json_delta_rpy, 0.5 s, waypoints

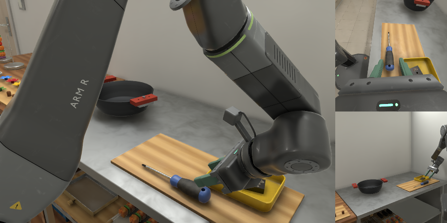R 370 251 948, -52 54 -66, 61 78 16, 45. Base. Camera 295 -232 1312, -2 91 -41, 100 3 1

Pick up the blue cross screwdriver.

{"arm": {"position": {"x": -7.6, "y": 5.9, "z": -30.3}, "rotation": {"roll": 0.3, "pitch": 0.0, "yaw": -0.2}}, "base": {"forward": -0.1, "left": 0.1, "turn_left": 0.0}}
